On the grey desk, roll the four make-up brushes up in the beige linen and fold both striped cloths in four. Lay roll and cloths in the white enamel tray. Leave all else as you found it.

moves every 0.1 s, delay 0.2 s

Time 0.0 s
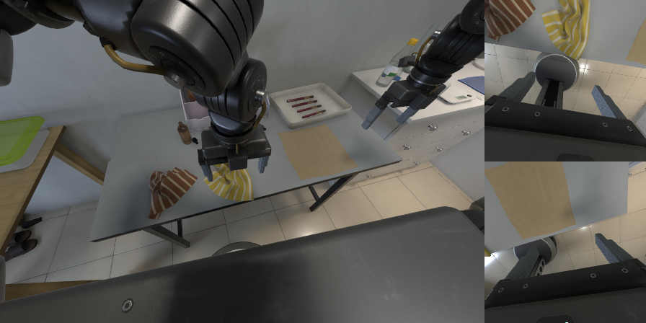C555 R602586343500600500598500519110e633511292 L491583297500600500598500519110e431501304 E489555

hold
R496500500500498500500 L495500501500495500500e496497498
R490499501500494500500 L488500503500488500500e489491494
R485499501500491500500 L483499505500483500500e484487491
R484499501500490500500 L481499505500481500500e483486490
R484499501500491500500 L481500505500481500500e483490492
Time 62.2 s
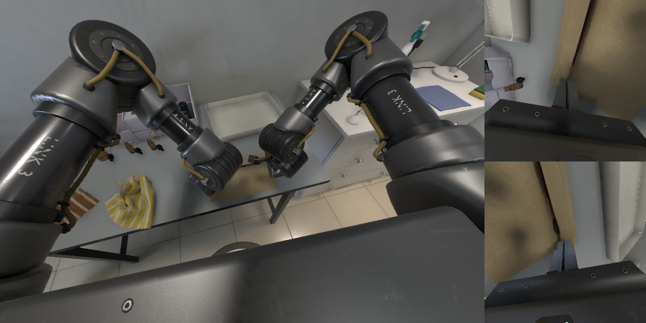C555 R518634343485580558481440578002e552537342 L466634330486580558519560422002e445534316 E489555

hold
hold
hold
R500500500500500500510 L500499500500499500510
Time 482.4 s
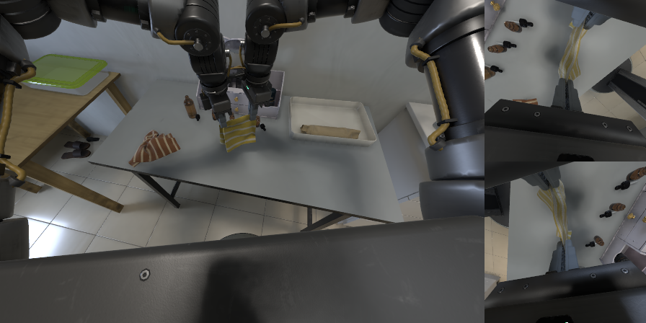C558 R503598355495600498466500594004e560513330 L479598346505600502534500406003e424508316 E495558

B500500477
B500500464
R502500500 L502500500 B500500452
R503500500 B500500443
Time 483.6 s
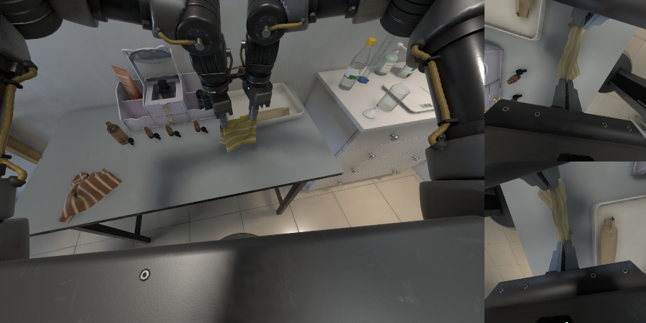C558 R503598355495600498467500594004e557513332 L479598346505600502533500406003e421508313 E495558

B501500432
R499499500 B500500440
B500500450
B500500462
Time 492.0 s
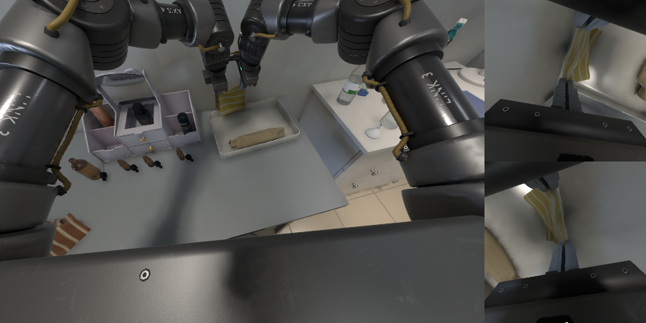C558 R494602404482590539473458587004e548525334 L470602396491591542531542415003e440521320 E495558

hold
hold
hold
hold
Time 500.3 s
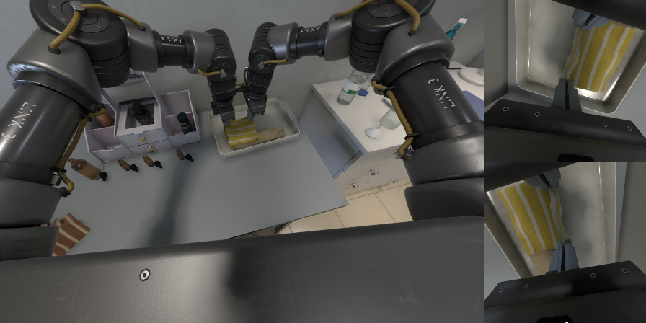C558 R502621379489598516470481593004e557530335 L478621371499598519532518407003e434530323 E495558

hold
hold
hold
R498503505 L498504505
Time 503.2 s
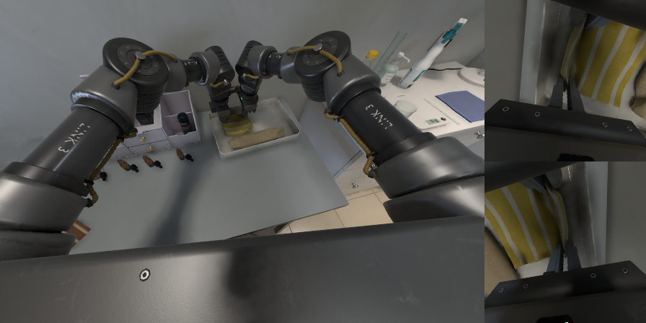C558 R496634397488598518470479593016e537546335 L472634390498598522532521408016e443545324 E495558

R499499502501500500500 L500500502
R500499503 L499499503501500501500
R499499504501500501500 L499499504501500501500
R499499505501500501500 L498499505502500501500
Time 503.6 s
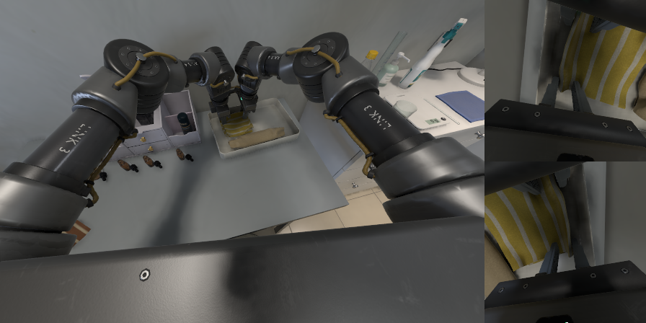C558 R496634398488597519470478593026e537546335 L472634390498597523532522408026e443546324 E495558

R498499505502500501494 L498499505502500500494
R498498504 L498498504502500500500
R499497503502501500500 L499497503
R500495502 L500494502501500500500
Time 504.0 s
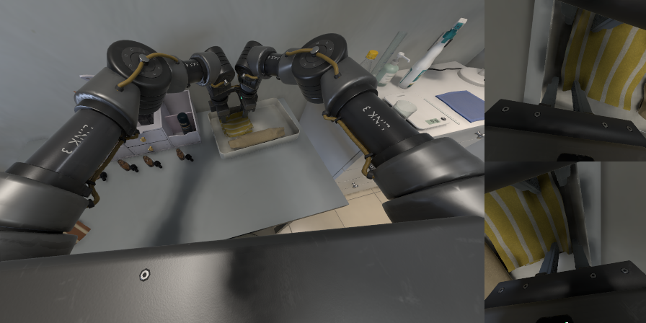C558 R495634400487597521470476592021e536547334 L471634392497597525532524408026e444546324 E495558

R500493501501500501500 L500492501501500501500
R500489500501500501500 L500489500
R500486500 L500487499501500500500
R500483500501500500500 L500484500501500500500
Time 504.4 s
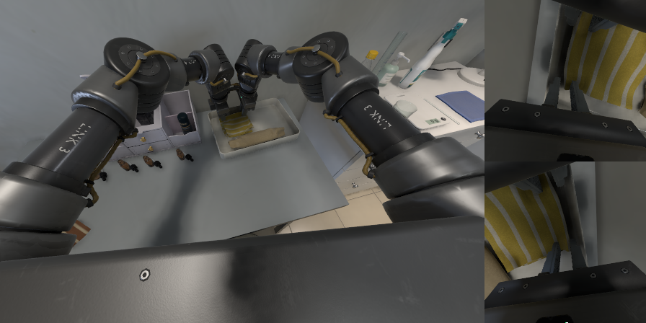C558 R495632401487596523471474592020e537546335 L471632393497596526532526409020e444545324 E495558

R500484499 L499483500
R500483497499500499500 L501483498499500500500
R501483495497500499500 L502484495497500499500
R502483492496500499500 L503483492496500499500
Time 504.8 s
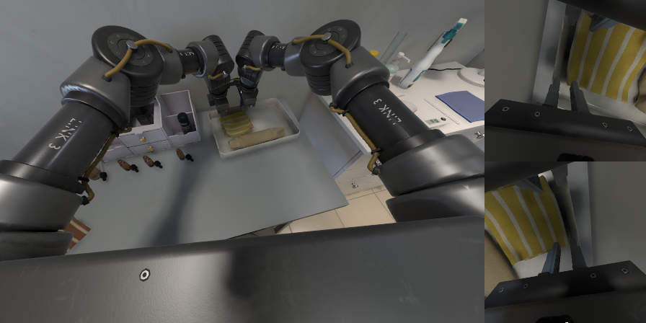C558 R495626401487596524471473592020e539541335 L471626393496596528532527409020e443540324 E495558

R503482490496500499500 L503482489496500499500
R505481486496499499500e509477498 L505480486496500499500
R506479483497499499500e511476499 L506479483496501498500
R507478480496500499500 L506479480496501499500
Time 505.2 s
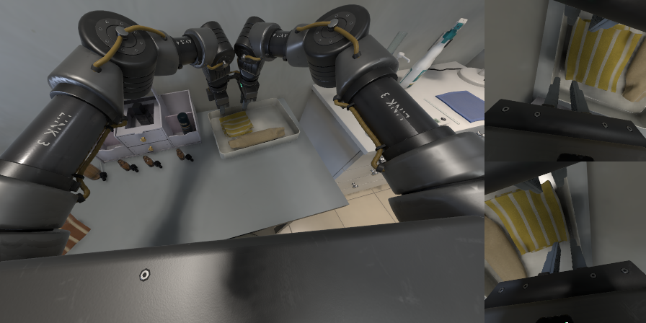C558 R496619398488597520471477593020e539536334 L472619390497597523532523408020e442535323 E495558

R507477478496500499506 L506478479496500499506
R508477478496500498500 L507477477496500499500
R508478478496500498500 L507477478496500499500
R505486485 L505485485
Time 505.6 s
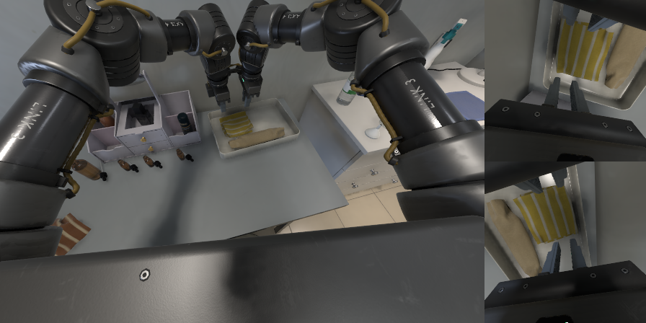C558 R498611391489598515470482594020e545527334 L475611383499598518532517407020e439528322 E495558

R501494494
hold
L499501501
R500500500
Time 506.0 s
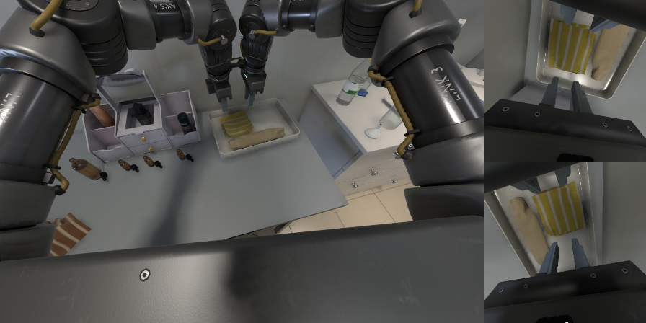C558 R500604385491599512470486594026e549522333 L477604377500599515532514406026e436523322 E495558

L500499499
hold
hold
hold
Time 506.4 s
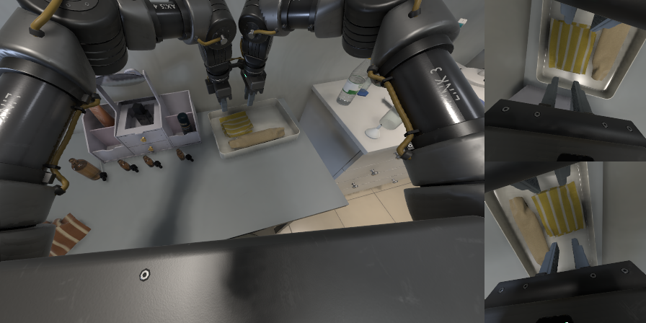C558 R500604385491599512470486594026e549522333 L476604377500599515532514406026e436523321 E495558

R499511495498500503495 L500513499499500499504
R498521489496499506490 L501525497499500500509
R498527487494499508500 L502533496498500500500
R497525489494499508490 L503531497498500500504
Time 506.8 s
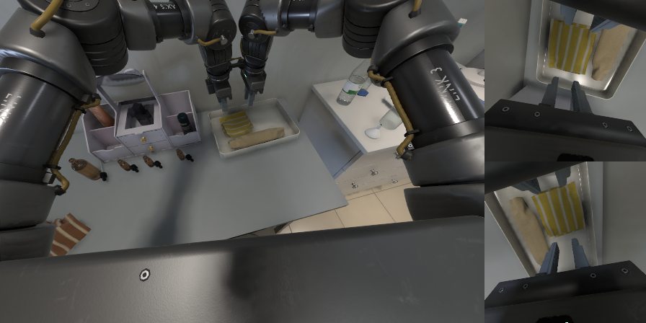C558 R500605384490599511470487594026e550522333 L477606377501599514532513406028e436524322 E495558

R497524489494500507500 L501528497498500500500
R496521489494500507497 L500524497498500500505
R496519490494499507500 L500521497
R496517493495499508500 L501519498498500500500
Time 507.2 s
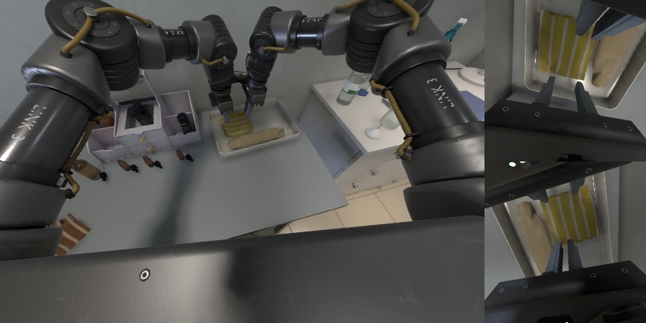C558 R499616379480598503470491595011e556531335 L477618375500599512532511406039e437532323 E495558

R496516495496499506500 L501516499
R497514496497500504500 L500513500
R496513495497500502500 L499510500
R496511496497500502500 L499509499
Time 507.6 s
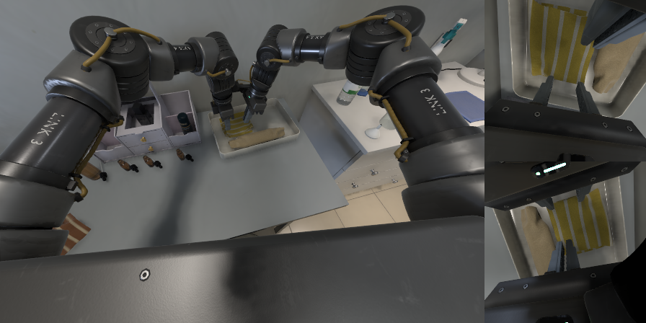C558 R498623376470595495470495595006e561538337 L477626374500600509532508406044e439538324 E495558

R496510497497499502500 L500508499499500499500
R497510498498499503494 L500508499
R498510497498499503500 L500508500
R499509498498500502500 L500508500
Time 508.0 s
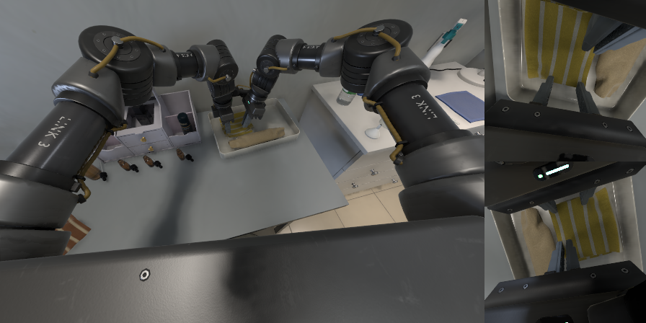C558 R496628375467594491469498595006e560542337 L477630374501600509532508406044e439541324 E495558

R499508499498500501500 L501508500
R500510499 L500509500
R501509499 L500509500
R502506500 L500507500
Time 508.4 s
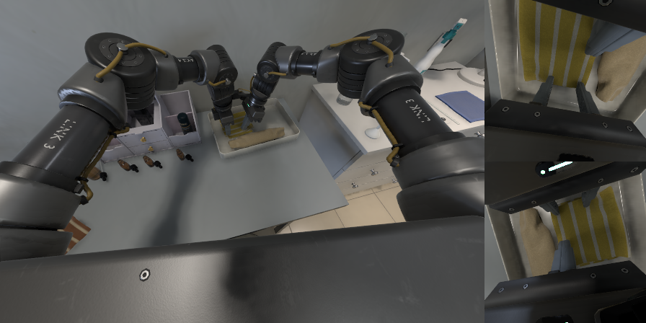C558 R495632374465593488469500595000e560546337 L477634374501600508532507406044e439544324 E495558

R504503501501500499500
R505502501501500497500 L500503499
R507501502501500496500e497493500
R508500503501500496500
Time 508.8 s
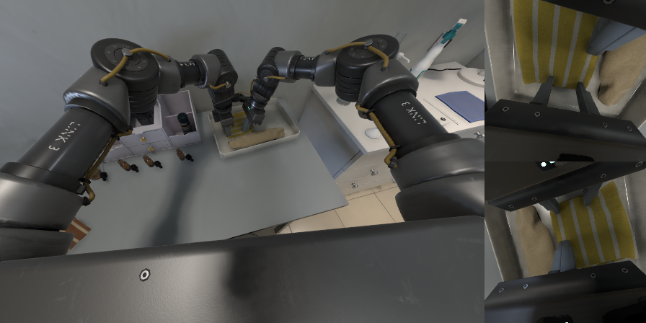C558 R496635374465593488469500595000e560548338 L477636375501600508532507406044e439545325 E495558

R510500503502500496500
R511501503502500496500
R512501504501500496500
R512500504501500496500
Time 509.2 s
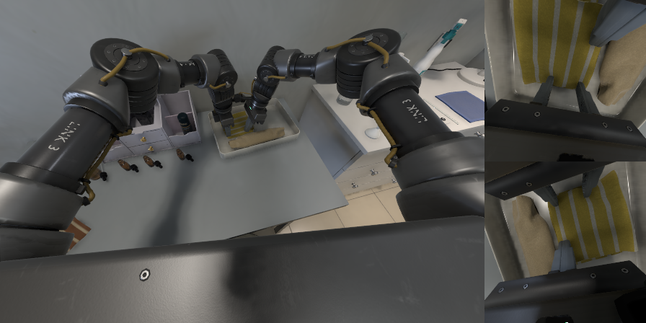C558 R499635375470595490469500595000e559545337 L477636375502600508532507406044e439545325 E495558

R512500503501500496500
R512500503501500496500
R512499504501500496500
R511496504502500496500
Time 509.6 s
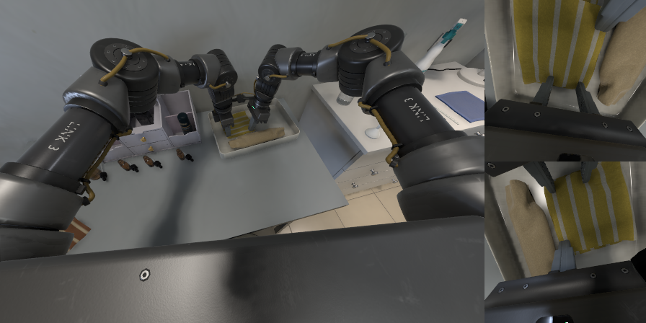C558 R504635376475597492469500595000e560544337 L477636375502600508532507406044e439545325 E495558

R511494504502500496500
R511493504501500495500
R507495503
hold
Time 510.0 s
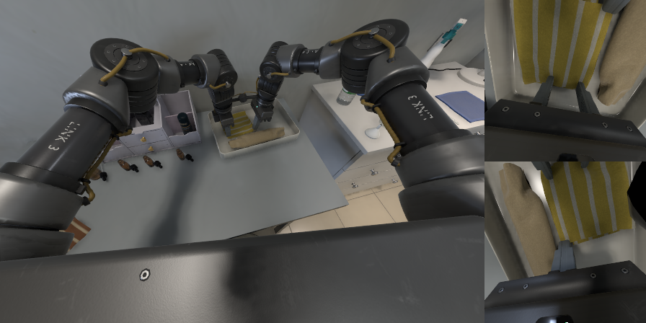C558 R509634378481598494469500595000e560542337 L477636375502600508532507406044e439545325 E495558

R501500500
hold
hold
R500497500501500499500 L500499500
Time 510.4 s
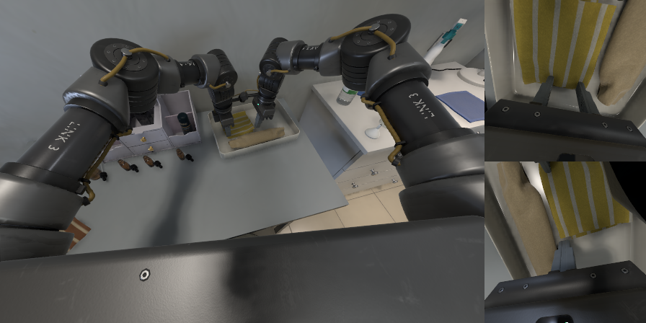C558 R511633379484598494469500595000e559540337 L477636375502600508532507406044e439545325 E495558

R501494500501500498510 L500495499
R502490501501500497508 L500490499
R502487500501500496500 L500486499
R502485500501500496500 L500484499
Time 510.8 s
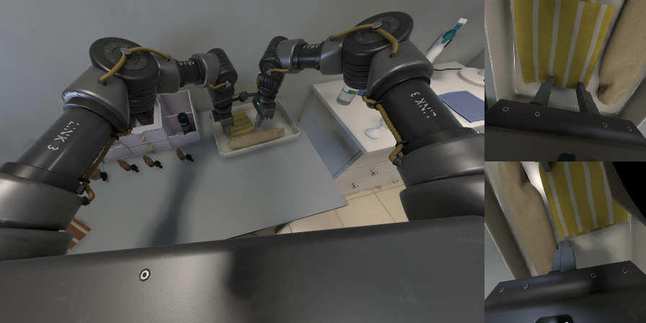C558 R511631378485599495469500595000e559539337 L477635374501600508532507406044e439545324 E495558

R503485500501500497504 L501483499499500500496
R503483500502500497500 L501480497e502482498
R504481499502500497513 L502478495499500501493e501482498
R504478496502500497500 L502475490499500501500e498481498
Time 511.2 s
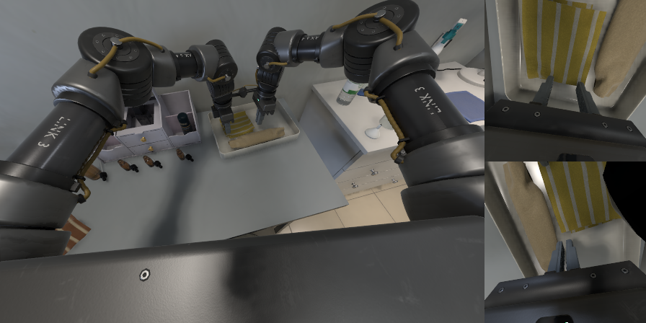C558 R512626379490599496469500595006e558535336 L477629374501600508532507406044e439541324 E495558

R504475495502500497506 L502472488498500501496e497480497
R504473494502500497500 L502469485
R504471493502500497505 L504467483498500501497e497472494
R505468492503500497500e504473492 L505464481498500501500e499465492
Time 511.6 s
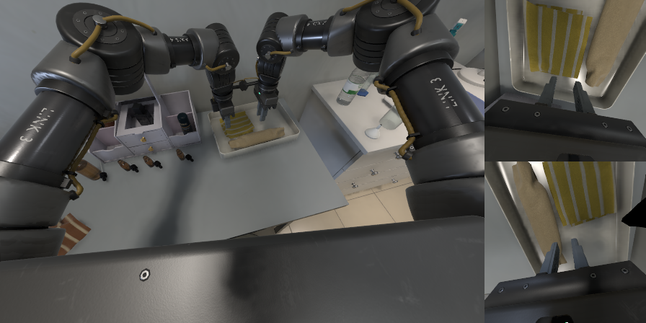C558 R514617378494600499469499595025e559528335 L478619371500600506532506405033e438533323 E495558

R505469492502500497500 L505465481e500465490
R504479494501500498500 L503477486
L501491494499500500500
hold
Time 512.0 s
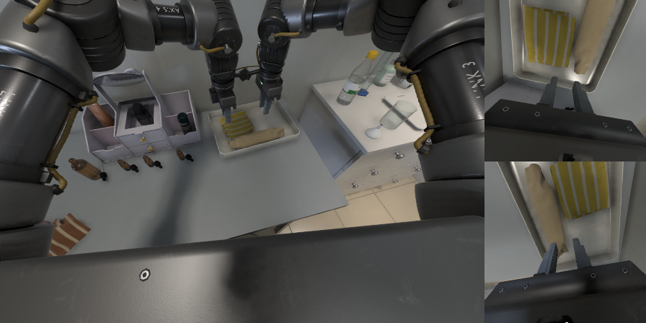C558 R516605375498600503468496595030e561518332 L480605364499600504532504405030e436520320 E495558

hold
hold
B496500501
B486500503
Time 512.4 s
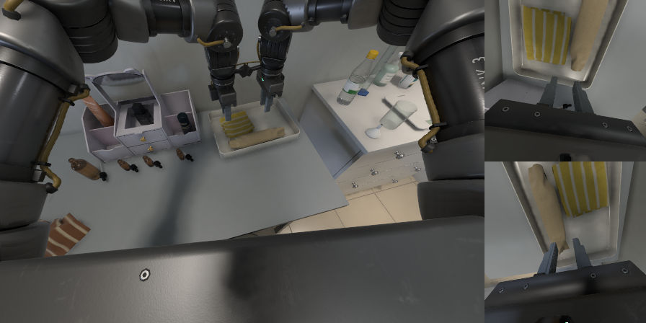C558 R516603374499600503469497595030e561516331 L480603362499600503532503405030e436518319 E495558

B471500507
B456500511
B445499513
B439499515
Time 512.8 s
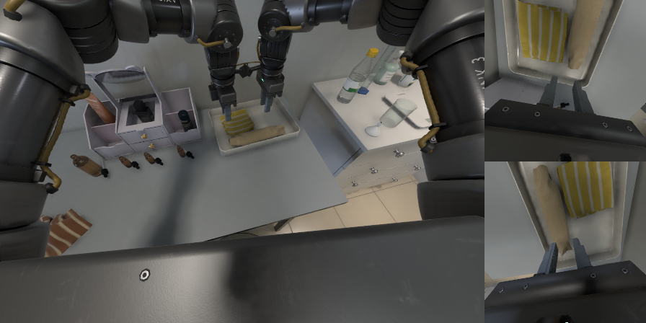C558 R516604374499600502469497595030e561516330 L480604362499600503532503405030e437518318 E495558

B439499514
L500501501 B444499512
B454500510
B468500507
